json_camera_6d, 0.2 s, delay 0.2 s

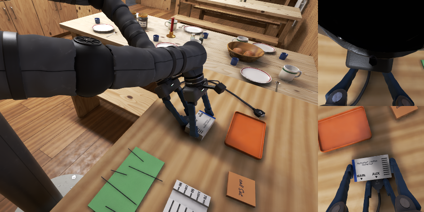R 161 63 651, 26 85 45, -59 51 -63, 117. L 105 45 672, 51 84 20, -59 51 -63, 36. Camera 497, 8 -74 -67
{"right": {"position": [0.161, 0.063, 0.651], "rotation": [0.765, 0.105, -0.636, -0.590, 0.510, -0.626], "gripper": 0.117}, "left": {"position": [0.105, 0.045, 0.672], "rotation": [0.624, -0.206, -0.754, -0.590, 0.508, -0.627], "gripper": 0.036}}

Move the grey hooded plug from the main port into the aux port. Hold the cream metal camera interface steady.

{"right": {"position": [0.160, 0.066, 0.654], "rotation": [0.765, 0.105, -0.635, -0.590, 0.509, -0.626], "gripper": 0.124}, "left": {"position": [0.105, 0.044, 0.671], "rotation": [0.624, -0.206, -0.753, -0.590, 0.508, -0.628], "gripper": 0.058}}
